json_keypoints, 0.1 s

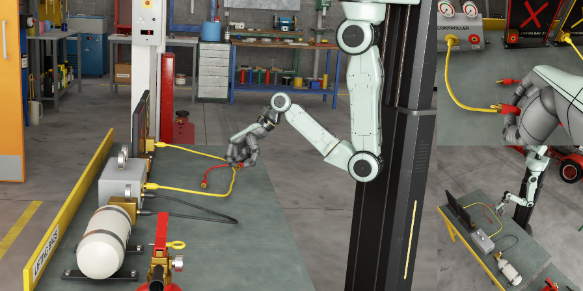R 369 -177 74, 24 39 -89, 59 -79 -18, 4, tips 20 39 129, 24 70 131, 8 54 76, -13 51 68. Base. Camera 1217 1475 632, -41 -88 -25, -91 41 5
{"arm": {"points": [340.3, -223.1, 180.6, 361.6, -167.6, 75.7, 375.5, -186.2, 71.4], "thumb": [20.1, 38.9, 128.5], "index": [24.2, 69.6, 130.8], "middle": [8.4, 53.7, 75.7], "ring": [-13.3, 50.6, 68.0]}, "base": [0.0, 0.0, 0.000]}

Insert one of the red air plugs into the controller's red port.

{"arm": {"points": [373.0, -227.9, 193.2, 398.6, -170.6, 90.4, 407.7, -187.6, 85.1], "thumb": [24.3, 57.0, 120.2], "index": [27.8, 52.5, 121.4], "middle": [8.3, 53.8, 75.6], "ring": [-13.3, 51.1, 67.2]}}
